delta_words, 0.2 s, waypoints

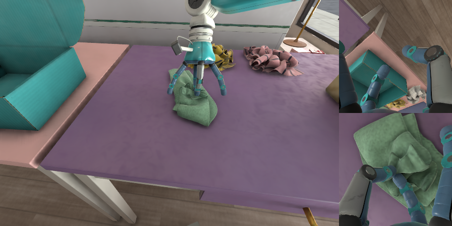R 77 252 337, -2 88 -48, 3 48 88, 0, tips 0 -8 122, 75 0 122, 0 4 119, -76 0 122. L -312 -15 18, -1 100 1, -2 1 -100, 30, tips 0 22 123, 95 0 110, 0 -21 123, -93 0 111. Base. Head -18 45. Camera 1086, 0 71 71, 100 0 0

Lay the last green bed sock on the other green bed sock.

R right 1 up 1 away 5 open 2t500491500i514500492m500510502r488500494 L right 0 tipaway 0 open 1i502500498m500500500r497500497 B500500501 E500499
